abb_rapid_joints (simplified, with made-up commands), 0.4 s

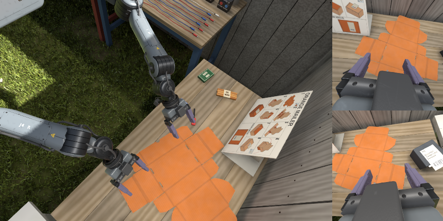R joints 72 13 -84 44 -33 -26 97, 799 -114 201, 69 8 -72, 11 -99 0, 94. L joints 71 18 -82 45 -33 -23 93, 804 174 201, 69 -7 -72, -10 -100 0, 94. Torso joints 506. Base. Camera 893 -192 1025, -21 41 -89, 77 63 10
T_ROB_R: MoveAbsJ [71.8,12.6,-83.8,44.2,-32.8,-25.7,96.7], v10, fine, tool0;
T_ROB_R: g_MoveTo 94.0;
T_ROB_L: MoveAbsJ [71.2,18.2,-81.8,45.4,-33.1,-23.2,93.4], v10, fine, tool0;
T_ROB_L: g_MoveTo 94.0;
Set_torso [505.9];
Set_base [0.0,0.0,0.0];

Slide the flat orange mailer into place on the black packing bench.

T_ROB_R: MoveAbsJ [72.0,13.0,-83.5,45.1,-33.3,-26.1,97.0], v150, fine, tool0;
T_ROB_L: MoveAbsJ [71.5,18.6,-81.5,46.3,-33.7,-23.6,93.7], v150, fine, tool0;
Set_torso [465.2];
Set_base [0.0,0.2,0.0];
